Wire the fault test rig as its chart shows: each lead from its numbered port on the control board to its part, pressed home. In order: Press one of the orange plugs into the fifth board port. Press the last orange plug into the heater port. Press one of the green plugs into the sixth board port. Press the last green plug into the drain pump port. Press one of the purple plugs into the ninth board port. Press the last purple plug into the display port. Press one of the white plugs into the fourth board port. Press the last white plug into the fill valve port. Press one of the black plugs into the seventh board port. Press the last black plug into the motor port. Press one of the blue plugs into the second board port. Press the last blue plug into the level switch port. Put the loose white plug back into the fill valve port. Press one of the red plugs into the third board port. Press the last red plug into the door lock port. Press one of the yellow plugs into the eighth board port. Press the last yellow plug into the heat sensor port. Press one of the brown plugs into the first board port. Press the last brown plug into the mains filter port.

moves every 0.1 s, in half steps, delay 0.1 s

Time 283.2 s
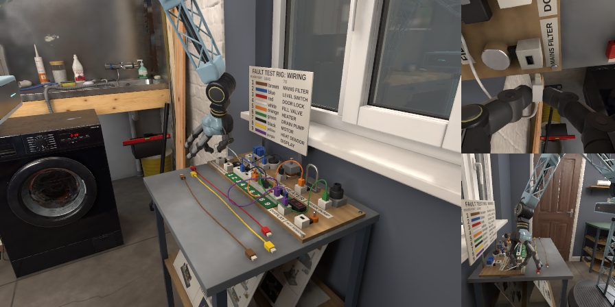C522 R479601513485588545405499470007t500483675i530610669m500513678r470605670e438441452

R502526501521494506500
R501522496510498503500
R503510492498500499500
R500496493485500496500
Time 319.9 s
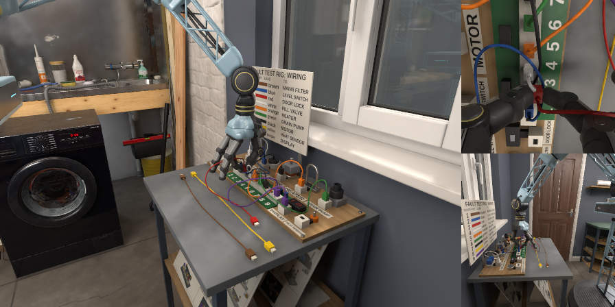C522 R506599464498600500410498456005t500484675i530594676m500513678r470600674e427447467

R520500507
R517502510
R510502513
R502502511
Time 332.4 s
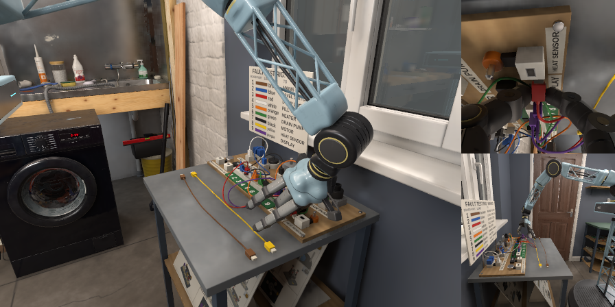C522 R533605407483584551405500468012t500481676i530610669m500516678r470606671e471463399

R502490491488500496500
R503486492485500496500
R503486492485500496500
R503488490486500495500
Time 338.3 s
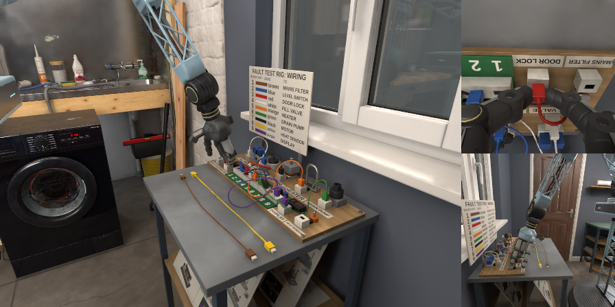C522 R492602488527594520455494589009t500483675i530601674m500516677r470594676e412438473

Rt500501500m500499500r500501500
Rt500500499m500500499
Rt500500499m500500499
Rt500499499m500500499
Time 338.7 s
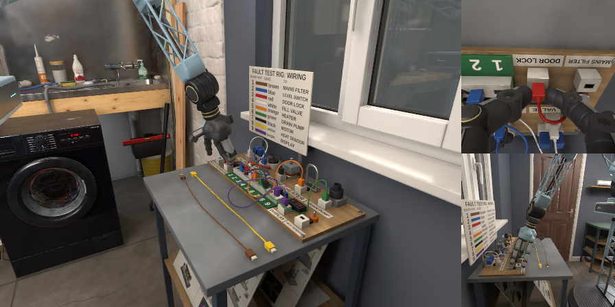C522 R492602488527594520455494589014t500480675i530602674m500518677r470595676e412438473

Rt500498500m500502500
Rt500496500m500503500
Rm500503500
Rt500498500i500505497r500507497
R498496499t500499500i500511493r500517491
R494476495t500499500i500516489r500523486
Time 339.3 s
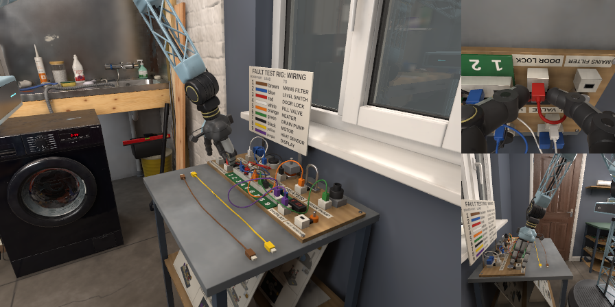C522 R492602488527594520455494589020t500477675i530604673m500521677r470598675e412438473

R489450492i500514489m500501501r500520487
R487420490i500512490r500514490
R487404488i500508493r500508493
R487408490497496500500i500506495r500504496
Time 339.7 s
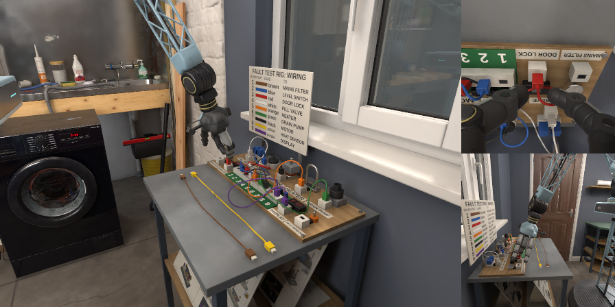C522 R490589487527594520455494589022t500477675i530620661m500522678r470622660e407425467

R488426493497490500500t500500501m500498500r500503497
R485452496494480501500t500501500i500501500m500496499r500504497
R484474498493470502500t500503499i500494505m500493498r500501499
R483488500490466503500t500501500i500499500m500499499r500504496
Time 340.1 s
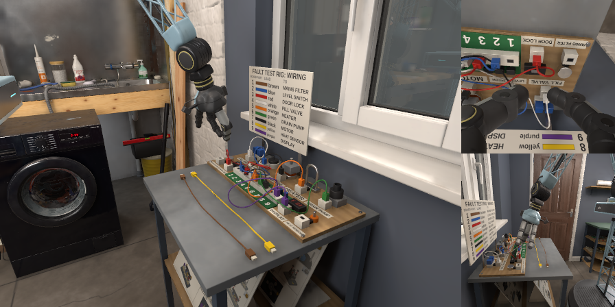C522 R486576486525595521446496584020t500477676i530625657m500520678r470622660e401417464

R483494500490464503500i500501499m500502500
R483498502490464503500i500503497
R484502501492464501500i500506495m500502501
R483504502492462501500
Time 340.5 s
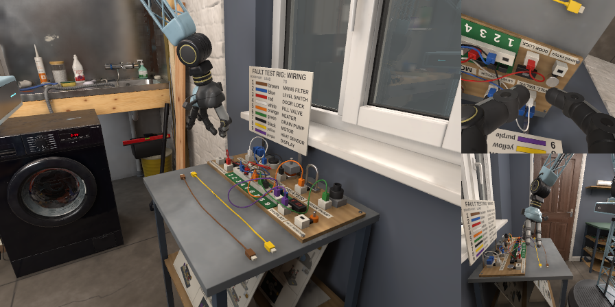C522 R483575486519596520426501567019t500477676i530620662m500520677r470624657e400416463

R483506502492462501500
R484506501490464503500i500503497
R484506501490464503500
R483506502492464501500
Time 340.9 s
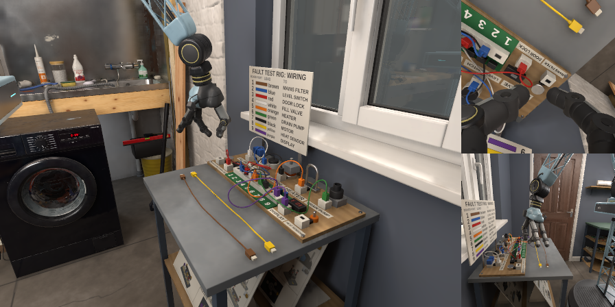C522 R479576486512598518410503544020t500477676i530624658m500521678r470624657e400417464

R483508502492464501500i500503497
R482510501492464501500
R480512503490464503500
R480514503490464503500
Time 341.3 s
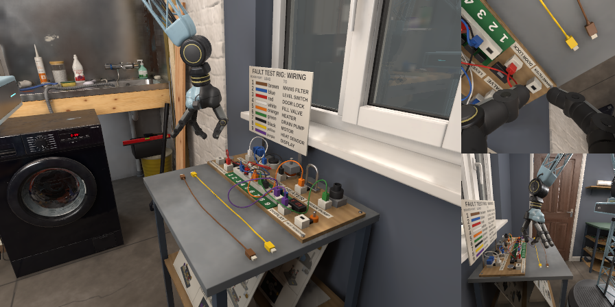C522 R475578487507599514402505518020t500477676i530622660m500521678r470625657e400418465

R479518502492464501500
R476520502492464501500
R475524504490462500500
R472532504490462500500
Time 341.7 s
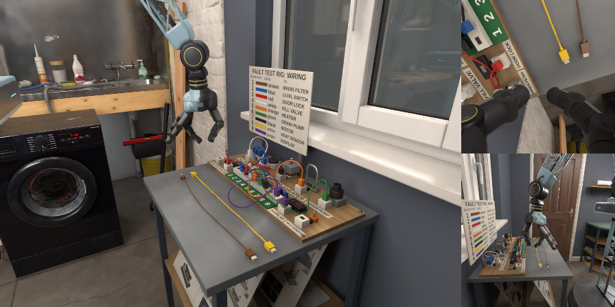C522 R470581487503600509401504491020t500477676i530622659m500521678r470625657e400421468

R466542505492464501500
R458556503490464503500
R452566504490466503500
R459562505494472501500
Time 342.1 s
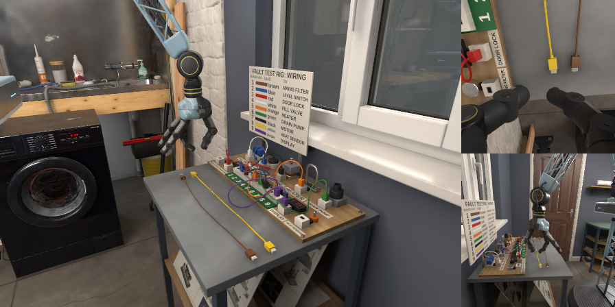C522 R462592488500600503407501464020t500477676i530622659m500521678r470625657e400427473

R470546503497480500500
R486522499497490500500
R493506500
hold
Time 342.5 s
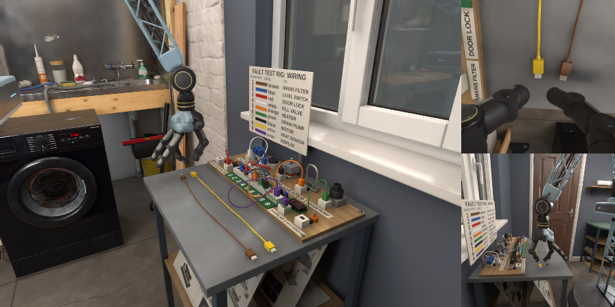C522 R457600488500600500412500452020t500477676i530622659m500521678r470625657e400431475

hold
R501500498
hold
R505506494
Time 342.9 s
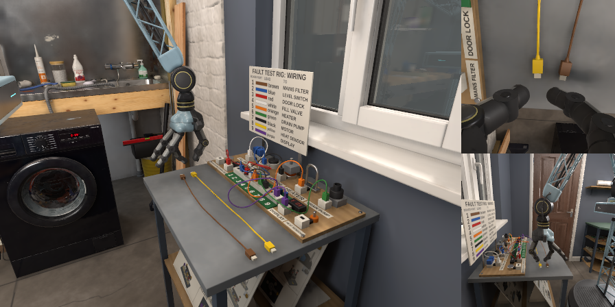C522 R457600488500600500412500453020t500477676i530622659m500521678r470625657e400431475

R510516483500498500500
R515526474500496500500e541510485
R517532470e545512483
R515530476500498500500e540516487
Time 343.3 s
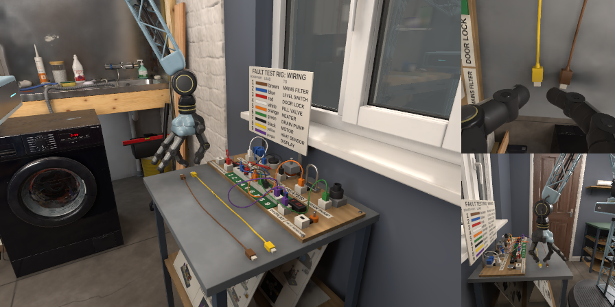C522 R459604484500600499413500451020t500477676i530622659m500521678r470625657e407433473

R508528486500498500500e526518495
R502526497e520518500
R501526498e516518502
R501518498e512514501
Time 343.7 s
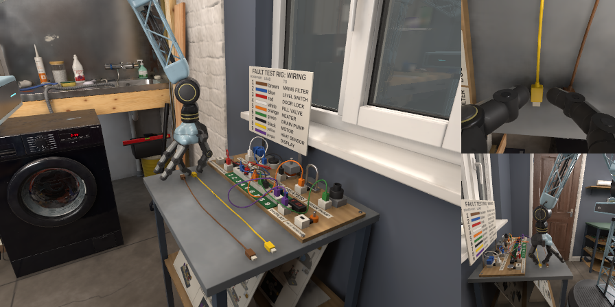C522 R461610482500600499413500450020t500477676i530622659m500521678r470625657e412437473

R498510499e504506501
Re502504501
hold
Rt500502500i500503498m500497500
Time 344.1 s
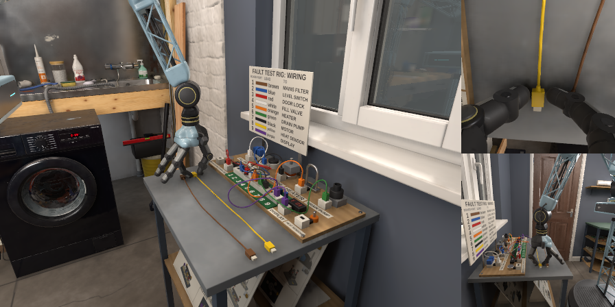C522 R461611482500600500413500450019t500478675i530622659m500520678r470625657e412438472

Rt500504500m500495500
hold
Rm500495500
Rt500504500m500499500
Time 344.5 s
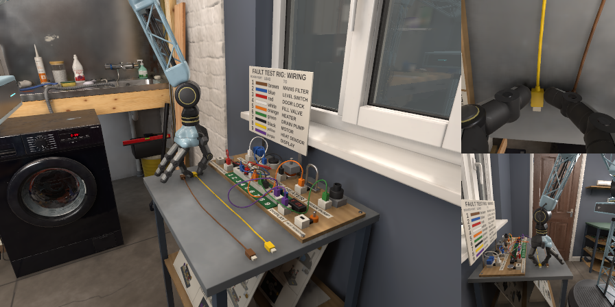C522 R461611482501600500413501450013t500480676i530624657m500517678r470624657e412438472

Rt500502500i500499501m500496499r500499501
Rt500503499i500494505m500495498r500494505
Ri500493506m500494498r500493506
Rt500504499i500492506m500494498r500492506
Ri500492506r500492506
Ri500492506r500492506
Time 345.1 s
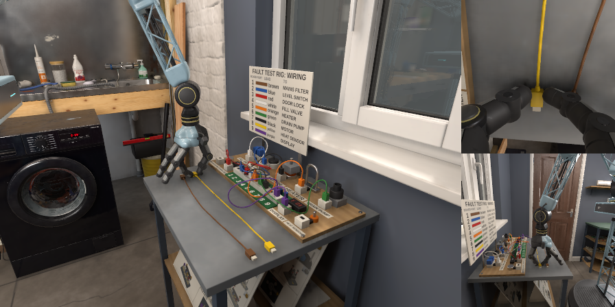C522 R461611482501600500413501450012t500480675i530617663m500515678r470617663e412438472

Ri500493505r500493505
Ri500492505r500493505
R498492499
R498470499r500496503
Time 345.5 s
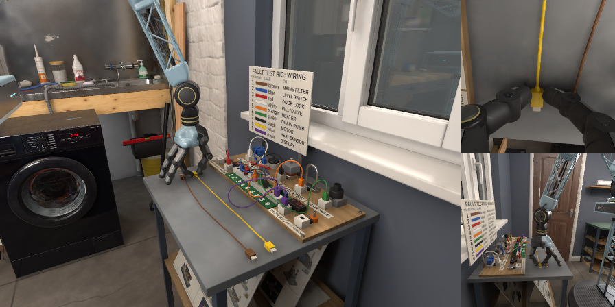C522 R461611482501600500413501450012t500480676i530608669m500515678r470609669e412437472

R503446502502504501500
R508432506503510500500
R513440510503518500500
R518460516503526502500
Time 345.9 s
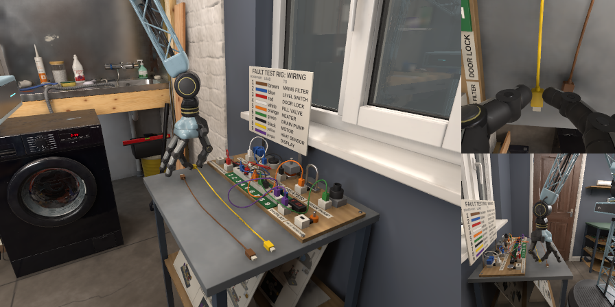C522 R462601483501600501412501453012t500480676i530606670m500515678r470606671e408431471

R523478520506534502500
R527490520506536502500
R526496522506536499500
R524498521506536499500
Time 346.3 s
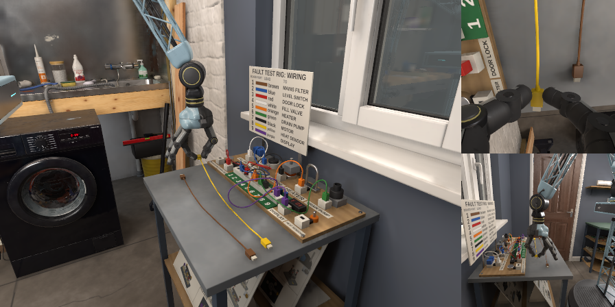C522 R467595486500600505403501474012t500480676i530606670m500515678r470606671e405429471

R524500521507536500500
R524500521507536500500
R524500521507536500500
R525500524507536500500
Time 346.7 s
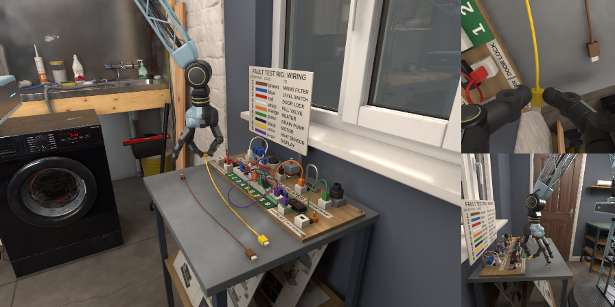C522 R472595492502600509400501504012t500480676i530606670m500515678r470606671e405433474

R526502522506534499500
R529506524506532499500
R531510525504524501500
R534514525503512500500
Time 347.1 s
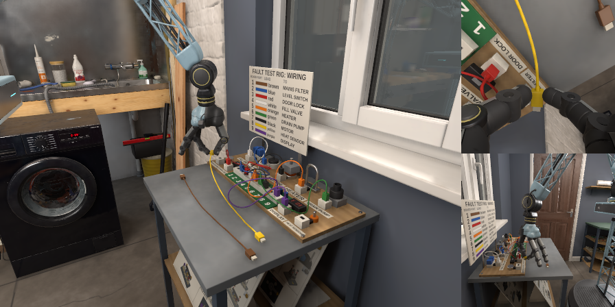C522 R478596497504599512404500528012t500480676i530606670m500515678r470606671e406437476

R527514520501504498500
hold
hold
R500498500
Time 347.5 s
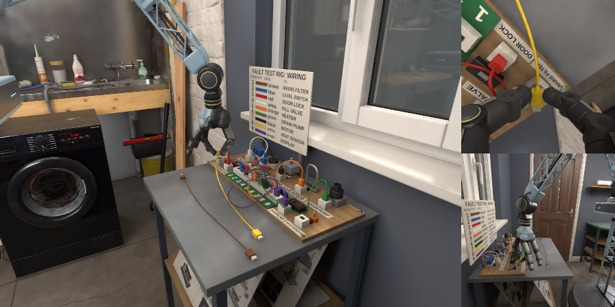C522 R482598500505599513405500532012t500480676i530606670m500515678r470606671e407441478

hold
hold
hold
hold
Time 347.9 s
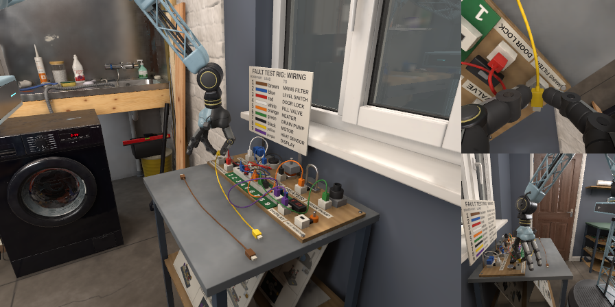C522 R483598500505599513405500532012t500480676i530606670m500515678r470606671e407441478

R501512498
R501524498
R501528498502500501500
R503522500
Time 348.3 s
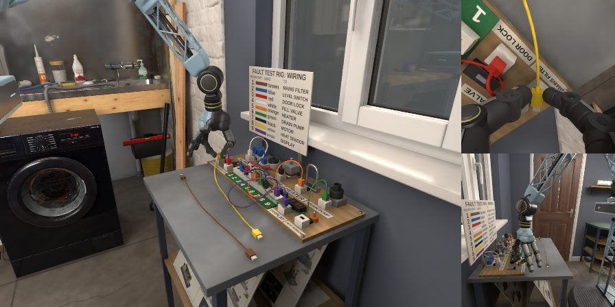C522 R483602500504599513405500532012t500480676i530606670m500515678r470606671e408443478

R501518498
R498520499
hold
hold
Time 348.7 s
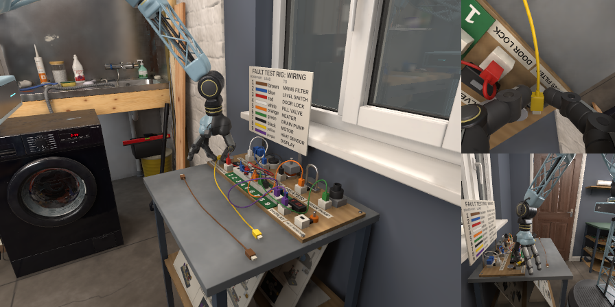C522 R483605500504599514405500532012t500481676i530606670m500516678r470606671e410445478

R498488499499502502500
R498476499498506503500
R496474502494514505500
R492484501490522507500
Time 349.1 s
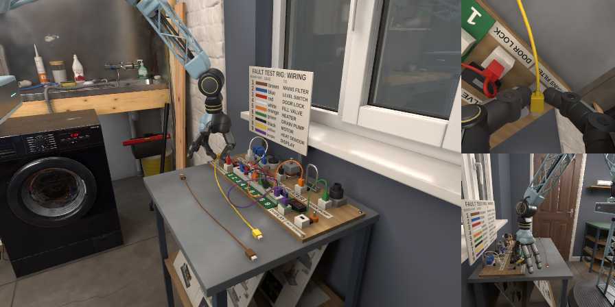C522 R482601500503599511407499536012t500481676i530606670m500516678r470606671e407445480

R492492501487528510500
R490496503486530512500
R492498501486532512500
R492500501484532511500
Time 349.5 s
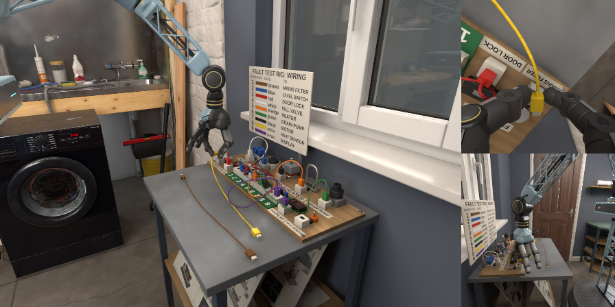C522 R480600500496600502417496556011t500481676i530606670m500516678r470606671e400451486

R490498503486532512500e492534517
R490498500486530512500e499530512
R490500500486532512500
R489502502486532512500
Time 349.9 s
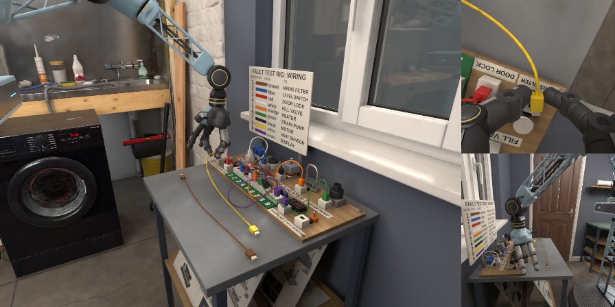C522 R478600500488599495430496572011t500481676i530606670m500515678r470606671e399456488

R492502501486532512500
R493504500486530515500
R494508501488526513500
R494514501489520512500
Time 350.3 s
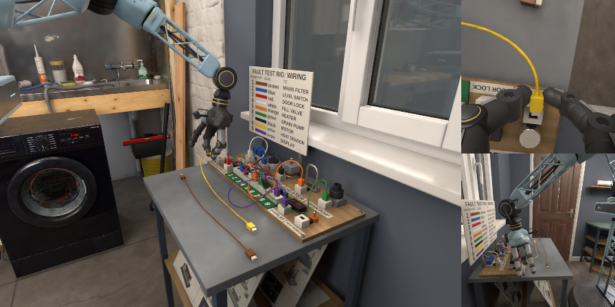C522 R476601501476596488451499587011t500481676i530606670m500515678r470606671e401465490

R497524500493512510500
R501532498496504509500
R504524501499500502500
R506506505505500494500
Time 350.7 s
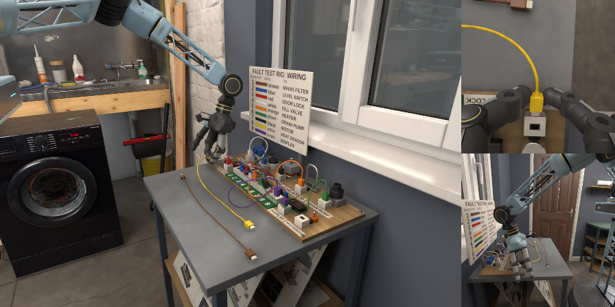C522 R476606501471594485455500589011t500481676i530606670m500515678r470606671e405472490

R506488505510500483500
R506482502514500475500
R508480503516500469500
R509482504515500466500
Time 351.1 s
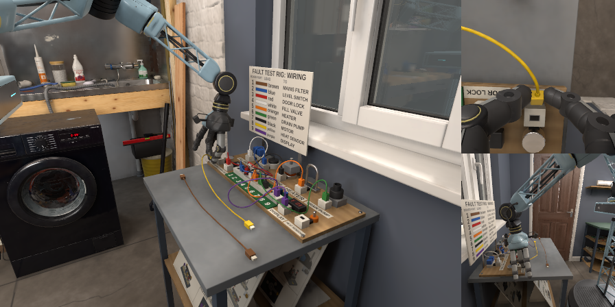C522 R478604502486599494455499590011t500481676i530606670m500516678r470606671e398464491

R511486506515500466500
R511488506517500468500e468446493
R509490504513498472500e482456491
R506494502509498482500
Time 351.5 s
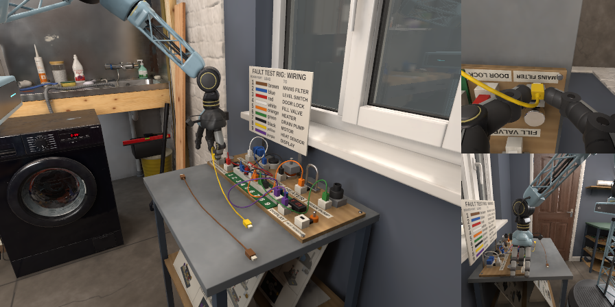C522 R480601503508600505455499589012t500481676i530606670m500516678r470606671e391453490

R503498502504500491500
R503498500501500496500
R501500498500500497500
hold
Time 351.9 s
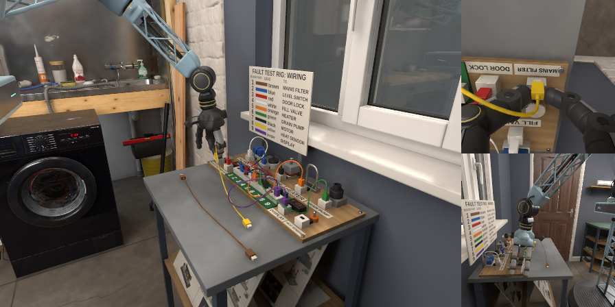C522 R481601503513599506455500589012t500481676i530606670m500516678r470606671e390451490

hold
R500500500
Rt500506498i500501500m500490497r500501499
Rt500512495m500481492
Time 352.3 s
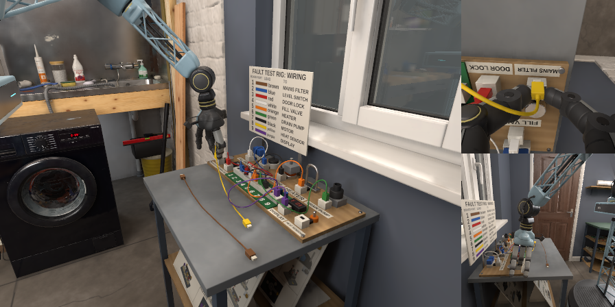C522 R481601503513599506455500589011t500481676i530606670m500516678r470606671e390451490

R500498500t500519491i500498501m500470485r500500499
R503486500502500501500t500521490i500495503m500468483r500496502
R506474502i500494503r500493504
R516476505505500504500i500493504m500468483r500492504
